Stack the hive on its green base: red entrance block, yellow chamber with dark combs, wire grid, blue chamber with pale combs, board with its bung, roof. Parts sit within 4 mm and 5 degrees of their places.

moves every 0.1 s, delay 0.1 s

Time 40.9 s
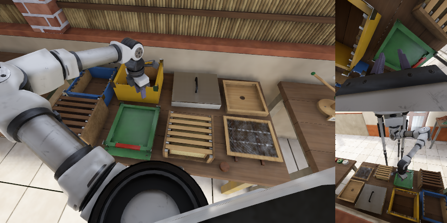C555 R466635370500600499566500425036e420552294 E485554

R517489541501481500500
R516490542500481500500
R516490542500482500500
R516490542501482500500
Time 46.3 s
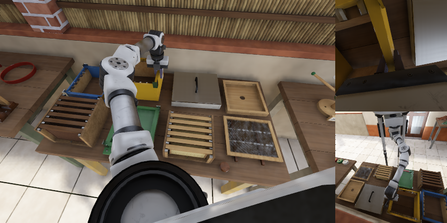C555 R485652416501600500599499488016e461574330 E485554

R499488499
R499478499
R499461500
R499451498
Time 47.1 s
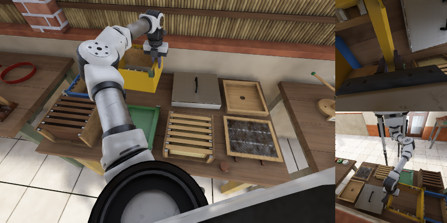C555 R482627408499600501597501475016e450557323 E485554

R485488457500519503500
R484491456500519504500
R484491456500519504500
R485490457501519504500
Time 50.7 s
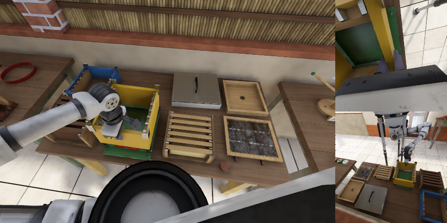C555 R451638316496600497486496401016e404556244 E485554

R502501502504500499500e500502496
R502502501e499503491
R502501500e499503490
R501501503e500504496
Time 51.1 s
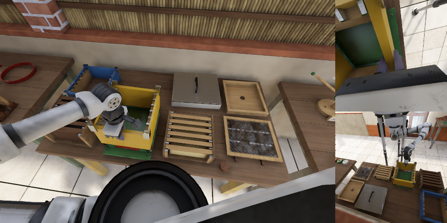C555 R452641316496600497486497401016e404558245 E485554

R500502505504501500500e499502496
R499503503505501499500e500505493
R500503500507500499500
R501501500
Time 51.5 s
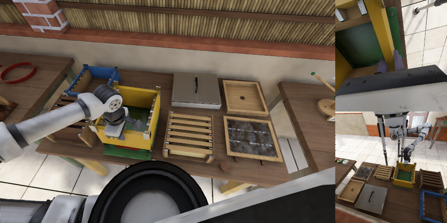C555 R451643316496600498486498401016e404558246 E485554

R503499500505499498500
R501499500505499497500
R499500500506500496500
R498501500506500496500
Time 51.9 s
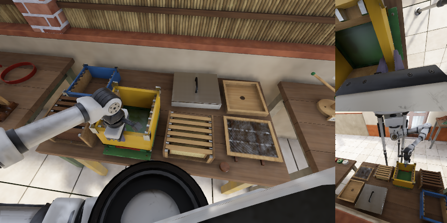C555 R451644316498600500486500401016e404560244 E485554

R499502500506500497500
R499503500504500500500
R499503500502500502500
R499501501
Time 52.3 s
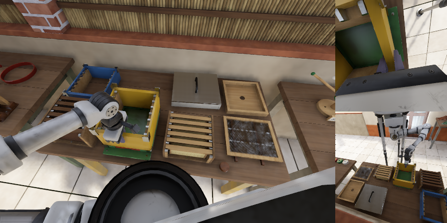C555 R451647316500600500486500401016e403562242 E485554

hold
hold
R499502500501500500514
hold
hold
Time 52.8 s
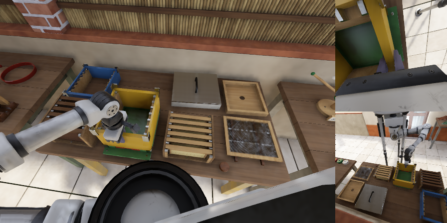C555 R450647316499600500486500401025e403562243 E485554

R500502500
R501497500
R501489500
R500477500
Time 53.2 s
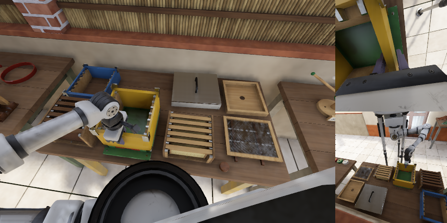C555 R451645316499600501486501401030e403561242 E485554

R500463499
R499453499
R498449500
R489456502
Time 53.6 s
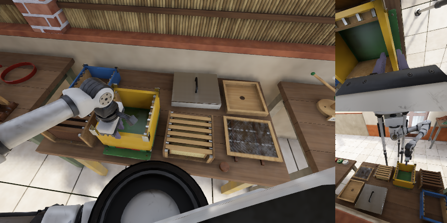C555 R450628316499600502486501401030e406552238 E485554

R473472505499500499500
R458488507
R450498509
R446504510500500501496
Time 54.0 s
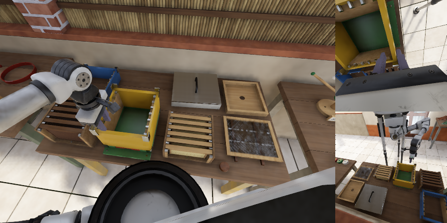C555 R435620319501600501486501401030e407551232 E485554

R445506510500500501500
R446508509
R446509509
R446512510
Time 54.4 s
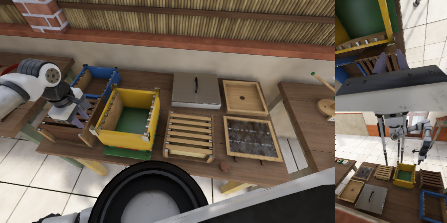C555 R413623322500600501486501401026e406556232 E485554

R447514510
R447515510
R448516510
R453519509
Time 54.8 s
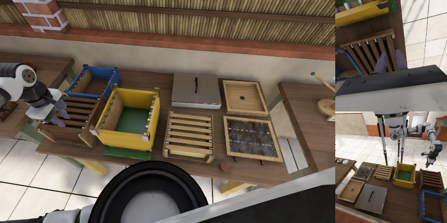C555 R390629326500600500486500401026e404562237 E485554

R461523507
R474522505
R488517503
R496510501
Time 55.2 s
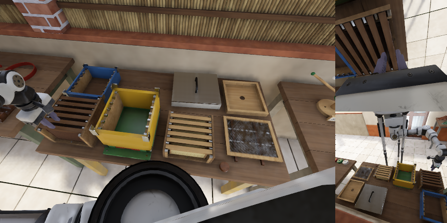C555 R379637328500600500486500401026e403566241 E485554

R500504501500500500500
hold
hold
hold
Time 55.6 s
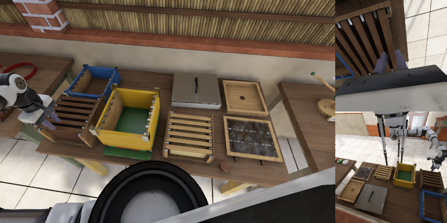C555 R379639329500600500486500401026e403568241 E485554

hold
R500506500
R500513501
R501519501
R501522501
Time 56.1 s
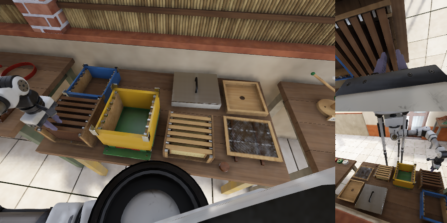C555 R379643329500600500486500401026e402570242 E485554

R500523501
R500520501
R500513500
R500506500
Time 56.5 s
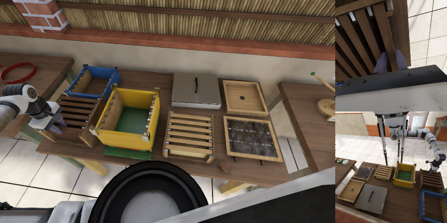C555 R379652329500600500486500401026e402574243 E485554

R500502500
hold
R500500500500500500474
hold
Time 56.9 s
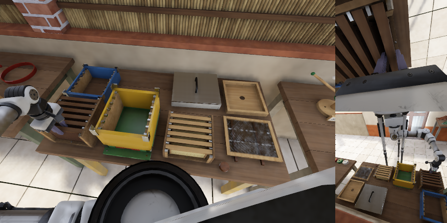C555 R379652329500600500486500401026e402575243 E485554

hold
hold
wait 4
R500493500
R500483500
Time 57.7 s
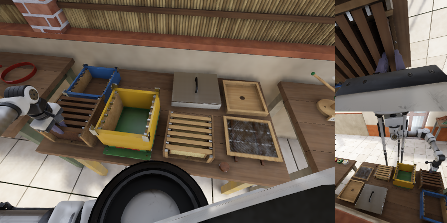C555 R379652329500600500486500401019e402574243 E485554

R500469500
R500459500
R500449500
R501445499
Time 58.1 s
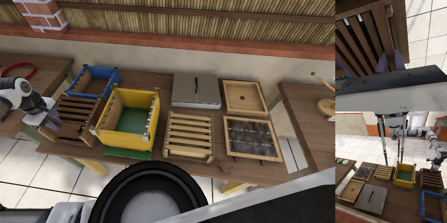C555 R379638329500600500486500401019e403566242 E485554

R501443499
R503444499
R511446499
R522450499
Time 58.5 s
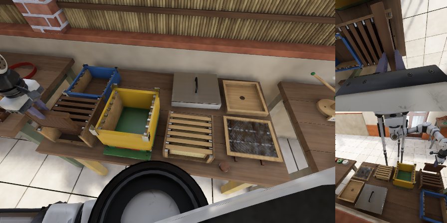C555 R380615329500600501486501401019e405554241 E485554

R535459498
R544469497
R551483496
R555493495
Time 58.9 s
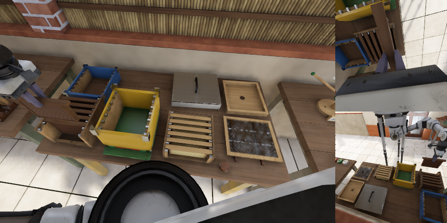C555 R395599328500600501486501401019e408546237 E485554

R558499496e501499495
R558500496e498507500
R557501496e498505502
R557501496
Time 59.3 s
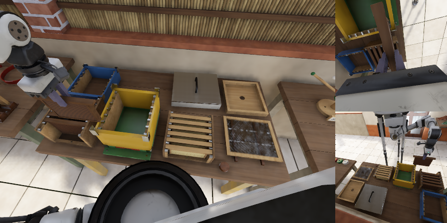C555 R419598326500600500486500401019e408546236 E485554

R557500496500500500500
R557500496e499499515
R551502497e495510519
R542505498
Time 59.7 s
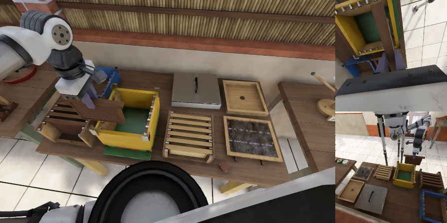C555 R442598324499600500486500401019e408545241 E485554

R525508498
R511508499
R503506500
hold
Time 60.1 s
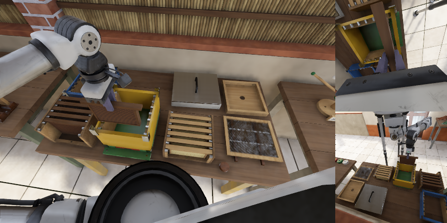C555 R452601323500600500486500401019e407546244 E485554

hold
hold
hold
R499508501
R500519501500499501500
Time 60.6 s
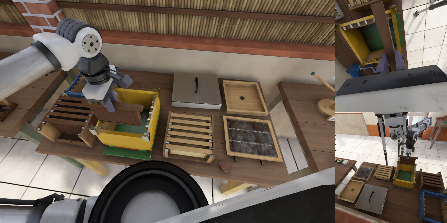C555 R452601324500600500486500401019e407547245 E485554

R500534501
R500546501500500502500
R499553501
R499553500501500502500
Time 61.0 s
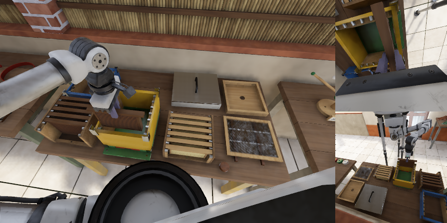C555 R452617324498600500487500401019e405553247 E485554

R500543500
R500532500
R500520500
R500512499
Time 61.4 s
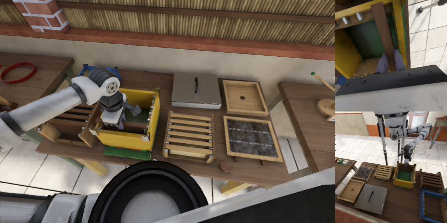C555 R451634324496600501487500401019e404560249 E485554

R501506499
R502505500
R502505501500500499500
R501506500499500498500
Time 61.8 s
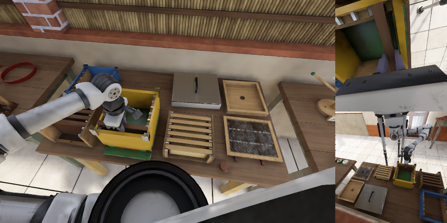C555 R452637324496600501487500401019e403561250 E485554

R500507500499500497500
R499508500500500498500
hold
hold
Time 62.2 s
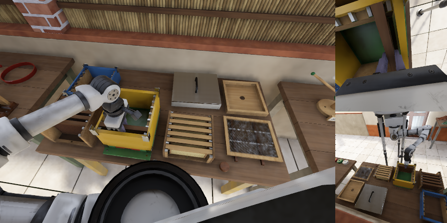C555 R452640324500600500487500401019e403563249 E485554

hold
R500501501500500500510
R500501501500500500505
hold
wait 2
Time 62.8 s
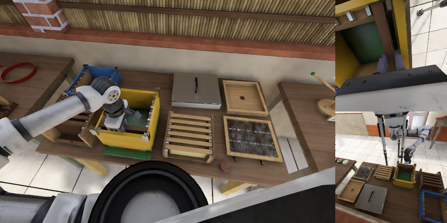C555 R452640324500600500487500401024e403564250 E485554

hold
R500498499
R500492499
R500483500
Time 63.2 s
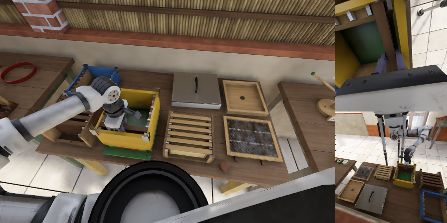C555 R452640324500600500487500401024e403563250 E485554

R500467500
R498456500
R488458502
R476468504
